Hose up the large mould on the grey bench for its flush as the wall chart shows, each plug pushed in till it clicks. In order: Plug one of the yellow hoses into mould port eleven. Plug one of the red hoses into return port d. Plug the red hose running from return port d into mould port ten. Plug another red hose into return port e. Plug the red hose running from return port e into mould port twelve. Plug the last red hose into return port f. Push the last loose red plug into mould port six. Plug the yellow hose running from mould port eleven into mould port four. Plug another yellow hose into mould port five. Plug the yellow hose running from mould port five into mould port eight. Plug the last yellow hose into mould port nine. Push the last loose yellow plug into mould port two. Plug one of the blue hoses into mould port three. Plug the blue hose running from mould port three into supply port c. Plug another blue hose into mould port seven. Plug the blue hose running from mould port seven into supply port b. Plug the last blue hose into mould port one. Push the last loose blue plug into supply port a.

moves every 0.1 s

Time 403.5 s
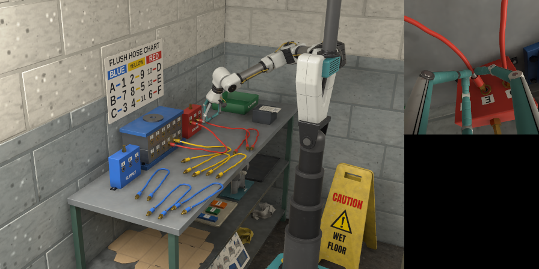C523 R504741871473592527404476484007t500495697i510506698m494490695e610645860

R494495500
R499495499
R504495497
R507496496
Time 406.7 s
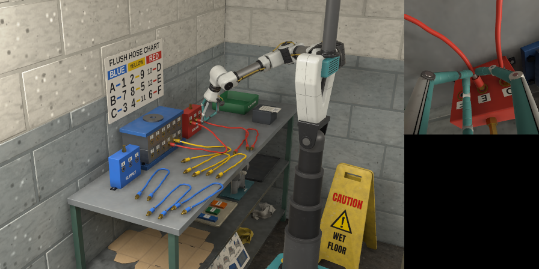C523 R502740871475594524404479483005t500496697i510508698m494491695e607645859

R494495501
R492494502
R490495502
R488495503
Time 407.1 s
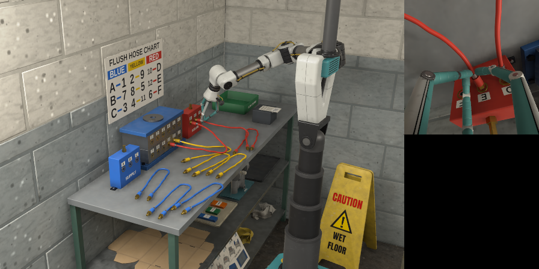C523 R501740871475594524404479483006t500496697i510507698m494490695e607645859

R486495504501500501500
R484494505
R483494505
R486495504
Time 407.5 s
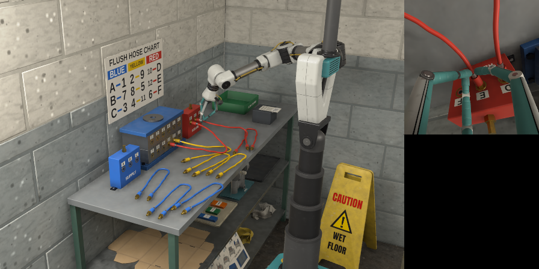C523 R500739872476594524404480483007t500495697i510506698m494489695e605645858

hold
hold
hold
hold
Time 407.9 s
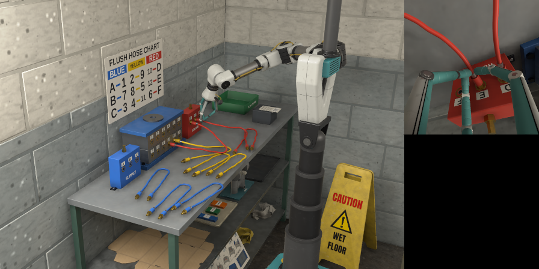C523 R500739872476594524404480483007t500494697i510506698m494489695e604645858

hold
hold
hold
hold
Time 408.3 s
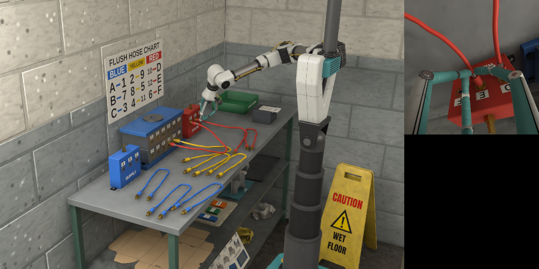C523 R500739872476594524403480483007t500494697i510506698m494489695e604645858

hold
hold
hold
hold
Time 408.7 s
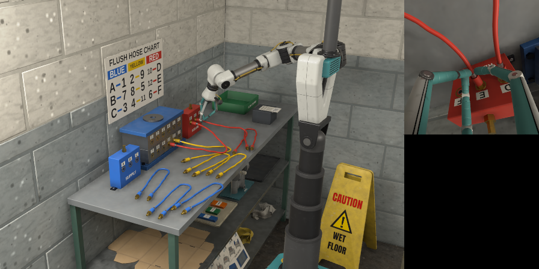C523 R500739872476594524403480483007t500494697i510506698m494489695e604645858

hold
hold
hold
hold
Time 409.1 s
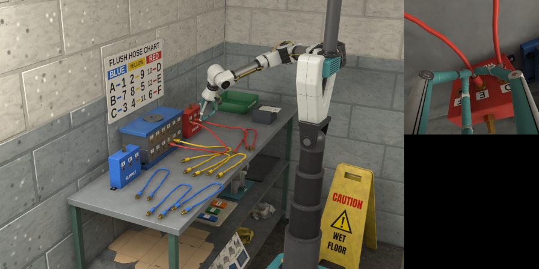C523 R500739872476594524403480483007t500494697i510506698m494489695e604645858

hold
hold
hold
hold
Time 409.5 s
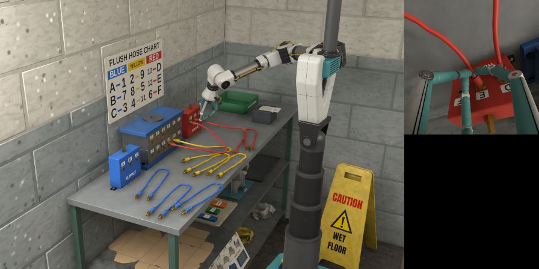C523 R500739872476594524403480483007t500494697i510506698m494489695e604645858

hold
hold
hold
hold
